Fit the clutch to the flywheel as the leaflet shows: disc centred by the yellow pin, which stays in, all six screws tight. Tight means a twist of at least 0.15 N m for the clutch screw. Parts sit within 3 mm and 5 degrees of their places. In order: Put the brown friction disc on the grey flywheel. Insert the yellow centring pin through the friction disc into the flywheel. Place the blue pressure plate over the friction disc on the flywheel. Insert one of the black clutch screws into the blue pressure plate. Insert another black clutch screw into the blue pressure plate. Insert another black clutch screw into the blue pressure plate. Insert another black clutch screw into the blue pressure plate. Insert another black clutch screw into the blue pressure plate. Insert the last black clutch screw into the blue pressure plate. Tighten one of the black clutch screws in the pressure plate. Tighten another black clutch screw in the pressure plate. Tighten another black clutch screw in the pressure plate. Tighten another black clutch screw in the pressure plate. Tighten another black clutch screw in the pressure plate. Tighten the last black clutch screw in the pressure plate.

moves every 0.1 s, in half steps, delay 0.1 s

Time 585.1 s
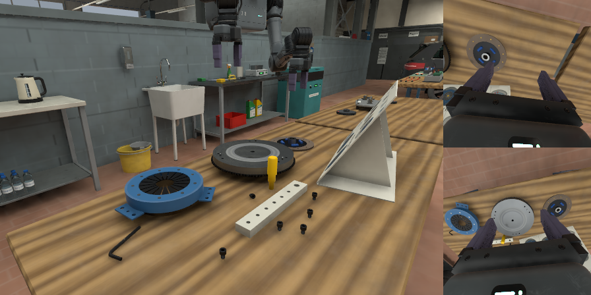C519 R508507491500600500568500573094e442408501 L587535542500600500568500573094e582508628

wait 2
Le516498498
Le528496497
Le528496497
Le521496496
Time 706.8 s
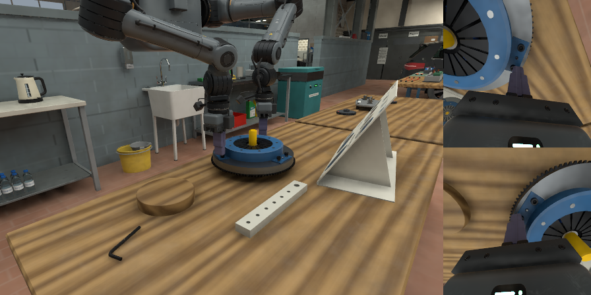C519 R499571439501600500548500587000e440475405 L540571483500600500501500600000e569452530

R502500501500392500500 L500500500500402500500
R501500498500392500500 L500502500500402500500
R500500500500392500500e512472498 L500502500500402500500
R500500500500394500500 L500500500500402500500
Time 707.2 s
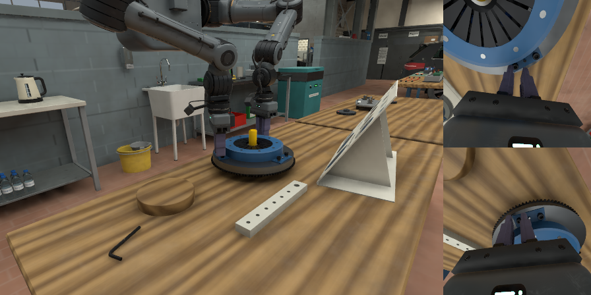C519 R499571439500600500482500598018e443470404 L540571482500600500442500582018e571458534

R503500499500406500500 L500500500500404500500
R507502499500424500500 L498500499500408500500e499520506
R507504499500450500500 L494502498500422500500
R505508498500474500500 L493502495500440500500
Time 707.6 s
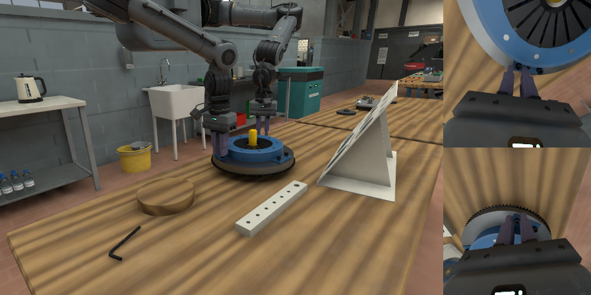C519 R500571438500600500416500554018e446465405 L539571483499600500401499513018e572464537

R501510498500490500500 L494506499501462498500
R500506500 L496508498500482500500
L500508500500494500500
R502502501 L502506501
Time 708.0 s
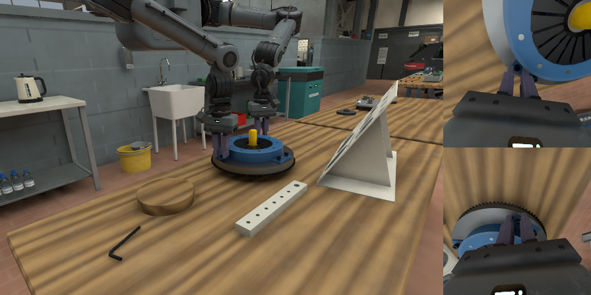C519 R501573438500600501410500544018e447466405 L538572482500600500402500482018e571467537

hold
hold
hold
R500500500500500500482 L498500499500500500482
hold
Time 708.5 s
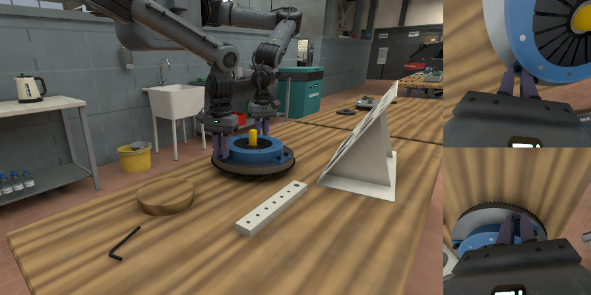C519 R501573438500600501410500544018e447466405 L538573482500600500402500481018e571467537

L500500500
hold
hold
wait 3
R499498502498540499500 L502500501500540500500
